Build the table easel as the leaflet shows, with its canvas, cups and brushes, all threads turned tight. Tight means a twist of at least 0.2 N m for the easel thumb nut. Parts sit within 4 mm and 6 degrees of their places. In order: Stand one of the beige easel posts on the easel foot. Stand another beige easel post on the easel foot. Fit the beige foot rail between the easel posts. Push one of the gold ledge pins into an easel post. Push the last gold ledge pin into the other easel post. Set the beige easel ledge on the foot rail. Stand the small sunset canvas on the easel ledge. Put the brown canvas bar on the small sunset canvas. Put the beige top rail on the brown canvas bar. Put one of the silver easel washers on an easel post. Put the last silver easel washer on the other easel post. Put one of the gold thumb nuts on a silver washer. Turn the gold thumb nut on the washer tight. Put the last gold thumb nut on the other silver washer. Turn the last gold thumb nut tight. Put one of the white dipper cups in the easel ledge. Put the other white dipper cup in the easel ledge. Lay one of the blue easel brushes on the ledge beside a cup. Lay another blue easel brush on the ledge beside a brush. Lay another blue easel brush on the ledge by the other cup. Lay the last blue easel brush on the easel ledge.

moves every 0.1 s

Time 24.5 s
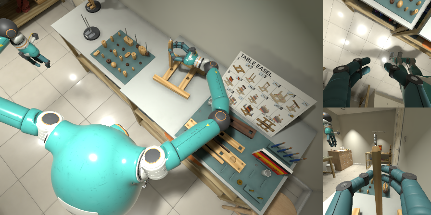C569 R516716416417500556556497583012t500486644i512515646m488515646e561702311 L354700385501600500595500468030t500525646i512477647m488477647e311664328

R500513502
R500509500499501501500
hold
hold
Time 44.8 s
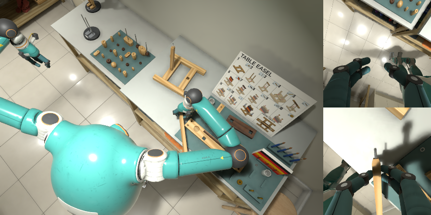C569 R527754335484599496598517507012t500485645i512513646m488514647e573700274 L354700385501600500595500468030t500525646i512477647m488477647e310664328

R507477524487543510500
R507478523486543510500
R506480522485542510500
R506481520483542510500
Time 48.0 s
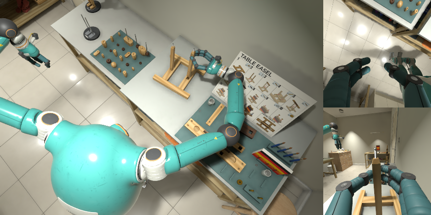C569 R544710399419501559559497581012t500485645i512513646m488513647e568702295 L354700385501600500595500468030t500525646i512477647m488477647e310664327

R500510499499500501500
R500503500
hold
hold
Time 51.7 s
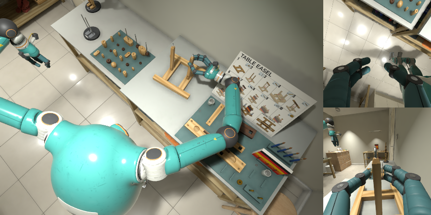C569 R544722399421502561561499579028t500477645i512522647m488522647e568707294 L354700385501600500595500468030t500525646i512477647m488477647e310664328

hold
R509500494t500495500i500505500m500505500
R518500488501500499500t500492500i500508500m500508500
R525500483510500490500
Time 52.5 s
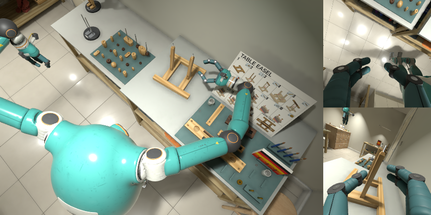C569 R557723388420510558546448572044t500469645i512530647m488530647e570706289 L354700385501600500595500468030t500525646i512477647m488477647e310664327

R513508481532488466500
R512508481531486468500
R511507480530483469500
R511507481529480469500
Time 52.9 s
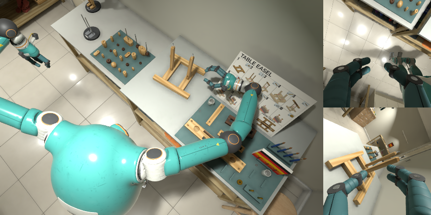C569 R562726379417526549497410543044t500469645i512530647m488530647e570705289 L354700385501600500595500468030t500525646i512477647m488477647e310664327

R511508481529478470500
R510509481528476472500
R510508481528474474500
R510507480527471475500
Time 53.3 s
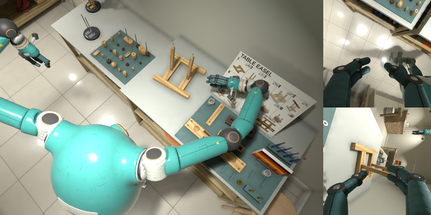C569 R567730370418545535450413494044t500469645i512530647m488530647e570703291 L354700385501600500595500468030t500525646i512477647m488477647e310664327

R511507480527470477500
R511508480527469478500
R511509479526467479500
R512508478525466481500
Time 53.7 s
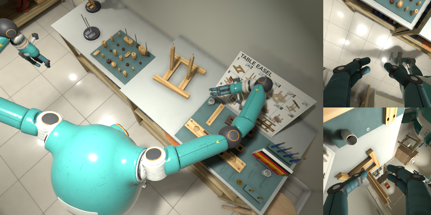C569 R572734360424562518442446439044t500469645i512530647m488530647e569700293 L354700385501600500595500468030t500525646i512477647m488477647e310664328

R512507477525465483500
R512508476525463484500
R513508475524462484500
R513509475523461485500
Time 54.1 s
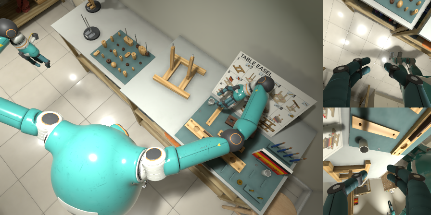C569 R577738350435576504477487404044t500469645i512530647m488530647e571698288 L354700385501600500595500468030t500525646i512477647m488477647e310664328

R513509474522461487500e505490477
R513509473521460488500
R514509471521459489500
R514510470520458489500
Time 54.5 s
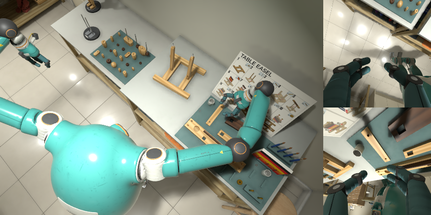C569 R582741339450586497529514405044t500469645i512530647m488530647e573694277 L354700385501600500595499468030t500525646i512477647m488477647e310664328

R515510469519457489500
R515510469517457490500
R514511469516456491500
R514512468515455491500
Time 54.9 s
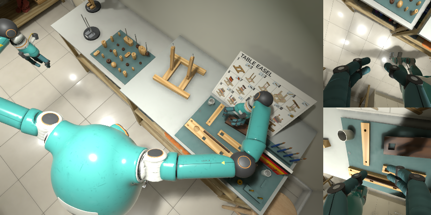C569 R590747324470595494586525455044t500469645i512530647m488530647e573687262 L354700385501600500595499468030t500525646i512477647m488477647e310664327

R514512468514455491500
R513512469512454491500
R512513471510454491500
R511514475508454492500
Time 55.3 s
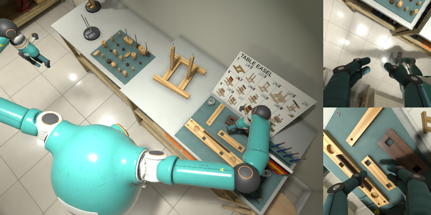C569 R596752311487599496596513524044t500469645i512530647m488530647e568673252 L354700384501600500595500468030t500525646i512477647m488477647e310664327

R509513480506456493500
R506512487503464494500
R503511492501473496500
R501511497500485498500
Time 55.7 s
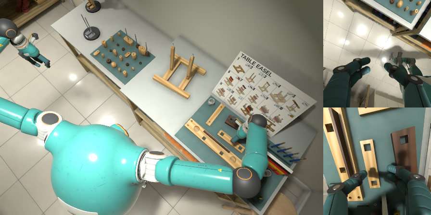C569 R599757305498600497570503571044t500469645i512530647m488530647e566668249 L354700385501600500595500468030t500525646i512477647m488477647e310664328

R500512499500494499500
R499509500
hold
hold
hold
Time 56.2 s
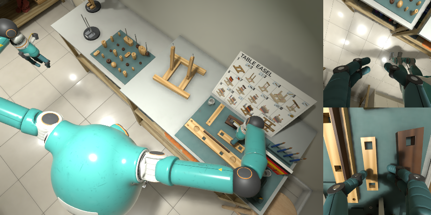C569 R599760305499600497566503575044t500469645i512530647m488530647e566669249 L354700385501600500595500468030t500525646i512477647m488477647e310664328

Rt500479500i500489501m500488501
Rm500489501
Ri500489501m500488501
Ri500487499m500486498
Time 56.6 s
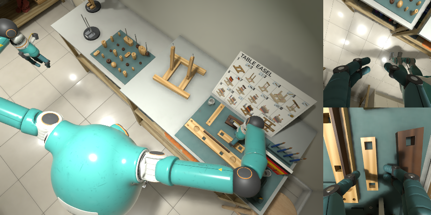C569 R599760305499600497566503575053t500450646i512520648m488520648e566669249 L354700385501600500595500468030t500525646i512477647m488477647e310664328

Ri500489499
hold
hold
Rm500499500
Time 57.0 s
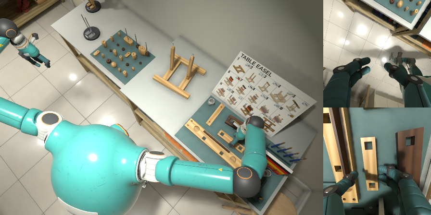C569 R599760305499600497566503575044t500448645i512510647m488510646e566669249 L354700385501600500595500468030t500525646i512477647m488477647e310664328

hold
hold
R500507501
R500513501
R499515501499499500500
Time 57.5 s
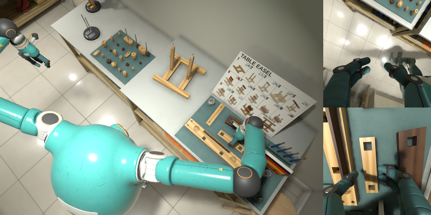C569 R599762305499600497566503575044t500448645i512510647m488510646e567671250 L354700385501600500595500468030t500525646i512477647m488477647e310664328

R499512501
R499511501
R500510500
hold
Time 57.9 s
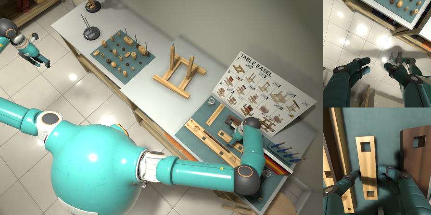C569 R599768305499600496566504575044t500448645i512510647m488510646e568674251 L354700385501600500595500468030t500525646i512477647m488477647e310664328

R500502500
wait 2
Rt500510500i500491494m500490494
hold
Rt500508500i500491495m500491495
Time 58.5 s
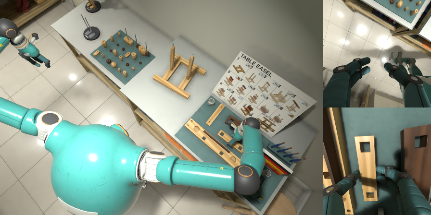C569 R599769305499600496566504575033t500454646i512504643m488504643e568674251 L354700385501600500595500468030t500525646i512477647m488477647e310664328

Rt500506500i500493496m500493496
Rt500510500i500490494m500490495
Rt500513499i500487492m500488493
Rt500517499i500485491m500486492
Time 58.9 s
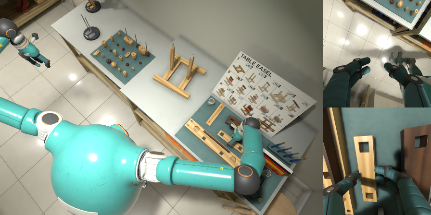C569 R599769305499600496566504575031t500453646i512501641m488501641e568674251 L354700385501600500595500468030t500525646i512477647m488477647e310664328

Rt500521498i500485491m500485491
Rt500525497i500485491m500485491
hold
hold
R500492500500502500500
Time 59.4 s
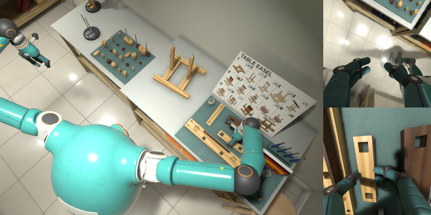C569 R599769305499600496566504575030t500453646i512500641m488500641e568674251 L354700385501600500595500468030t500525646i512477647m488477647e310664328

R499484502500504501500
R494479507501508502500
R489477513501514504500
R482473521502519508500
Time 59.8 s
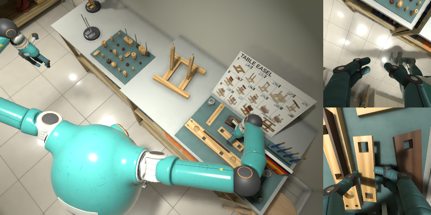C569 R596761308495600498575505566030t500453646i512500640m488500641e567671250 L354700385501600500595500468030t500525646i512477647m488477647e310664328

R478470527502522511500
R475468531502524512500
R475467532501525512500
R475467533500525513500
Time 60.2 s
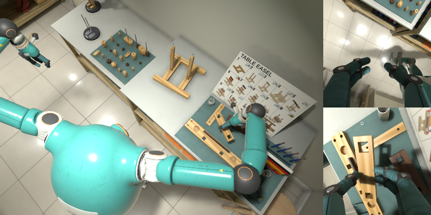C569 R586747321479598506591517537030t500453646i512500640m488500641e568673252 L354700385501600500595500468030t500525646i512477647m488477647e310664328

R476468534499526513500
R477468534497526512500
R477468534496526512500e506514517
R477468534495527512500
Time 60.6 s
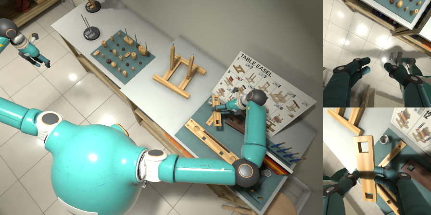C569 R575733336465593514594535500030t500453646i512500640m488500641e571680258 L354700385500600500595500468030t500525646i512477647m488477647e310664328

R477467535494528511500
R478468535492528510500
R478467537490528509500
R477469537488529508500
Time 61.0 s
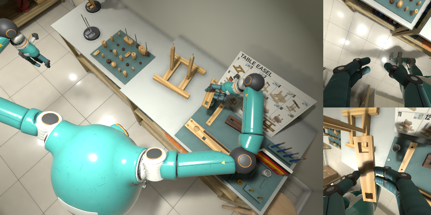C569 R565719351458589520578546459030t500453646i512500640m488500641e573685270 L354700384500600500595500468030t500525646i512477647m488477647e310664328

R476470538487530506500
R476471538486530504500
R475472539485530502500
R473475540484531500500
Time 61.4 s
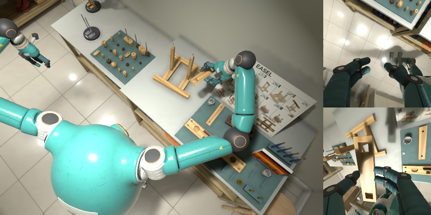C569 R555707368460590519548538421030t500453646i512500640m488500641e569685290 L354700384500600500595500468030t500525646i512477647m488477647e310664328

R471477541484532497500
R469480541484532494500
R467484542485532492500e463472549
R465488542487533489500e457465544
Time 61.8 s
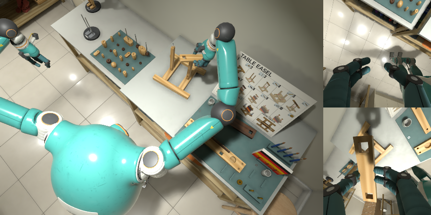C569 R542699386474596512507514401030t500453646i512500640m488500641e556676313 L354700385500600500595500468030t500525646i512477647m488477647e310664328

R465490540488533487500e449468544
R467494536491533487500
R470499531494532488500
R480503521497527491500
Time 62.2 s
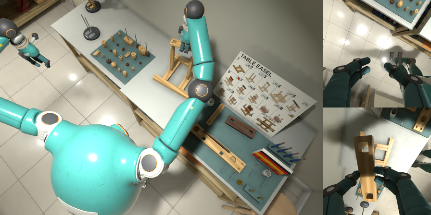C569 R529697402496600504461502408030t500453646i512500640m488500641e533666331 L354700385500600500595500468030t500525646i512477647m488477647e310664328

R489504511500520495500
R496508504501511498500
R499512501500505500500
R500509501
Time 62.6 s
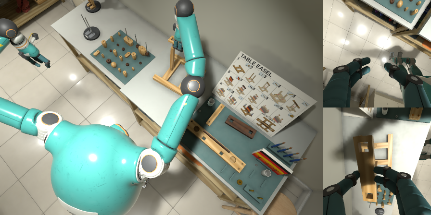C569 R526700405501600503443503418030t500453646i512500640m488500641e529667333 L354700384500600500595500468030t500525646i512477647m488477647e310664328

R500503501
hold
R500500499
hold
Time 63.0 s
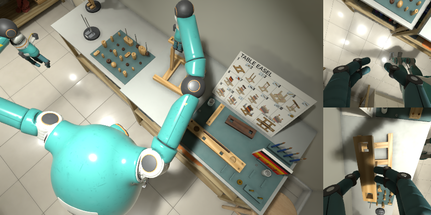C569 R526701405501600503443503418030t500453646i512500640m488500641e530667333 L354700385501600500595500468030t500525646i512477647m488477647e310664328

hold
hold
R500504499503500499500
R500508498506499497500
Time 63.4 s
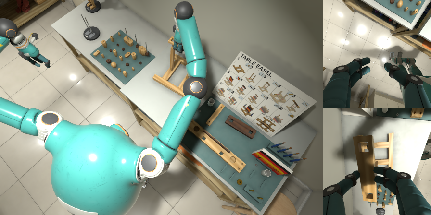C569 R526702405502600506443506418030t500453646i512500640m488500641e532667332 L354700385501600500595499468030t500525646i512477647m488477647e310664327

R501510497506499497500
R500510497505500498500
R499512498503500499500
R499514500
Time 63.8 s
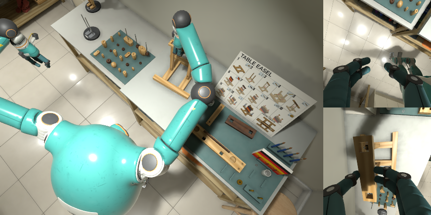C569 R526707404505599512444513418030t500453646i512500640m488500641e539670328 L354700385501600500595500468030t500525646i512477647m488477647e310664327

R500514500
R501513500
R500511500
R500510500
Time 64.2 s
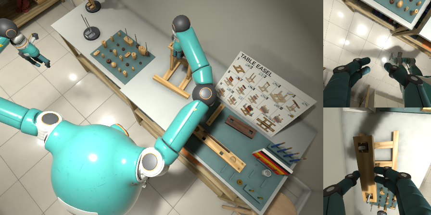C569 R526713404505599512444513418030t500453646i512500640m488500641e541673328 L354700385501600500595500468030t500525646i512477647m488477647e310664327

R500509500
R500508500
R500505500
hold
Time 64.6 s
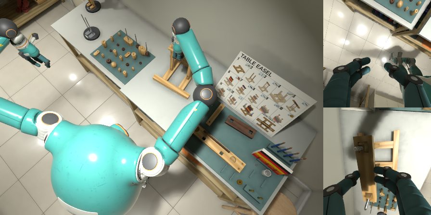C569 R526715404505599511444513418030t500453646i512500640m488500641e542674328 L354700385501600500595500468030t500525646i512477647m488477647e310664327

hold
R500511500
R500523500
R500534500
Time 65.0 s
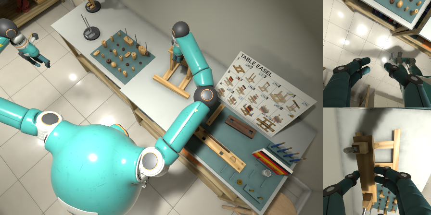C569 R526722404505599511444513418030t500453646i512500640m488500641e543677328 L354700385501600500595500468030t500525646i512477647m488477647e310664328

R500538500
R500541500
R499542500
R499542500
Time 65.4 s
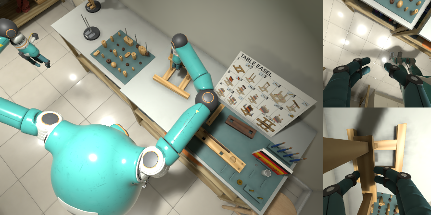C569 R526740404506599511444513418030t500453646i512500640m488500641e545685327 L354700385501600500595500468030t500525646i512477647m488477647e310664327

R500542500
R500541500
R499540500500500501500
R500533500
